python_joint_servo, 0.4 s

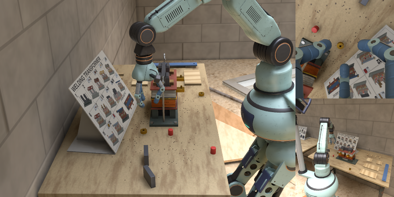R joints -18 29 82 -2 63 27, 519 175 186, -2 1 -100, 99 -13 -2, 48, tips 0 -32 147, 27 16 147, -28 16 147. Torso joints 289. Base. Camera 632 1452 802, -8 -90 -43, -99 11 -4
arm.servo_j([-0.320, 0.506, 1.439, -0.030, 1.096, 0.466])
arm.gripper.move(0.048)
arm.move_thumb(0.000, -0.032, 0.147)
arm.move_index(0.027, 0.016, 0.147)
arm.move_middle(-0.028, 0.016, 0.147)
torso.move(0.289)
base.move(0.000, 0.000, 0.000)

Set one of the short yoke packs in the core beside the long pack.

arm.servo_j([-0.439, 0.713, 1.291, -0.053, 1.022, 0.570])
arm.move_thumb(0.000, -0.033, 0.147)
arm.move_index(0.028, 0.016, 0.147)
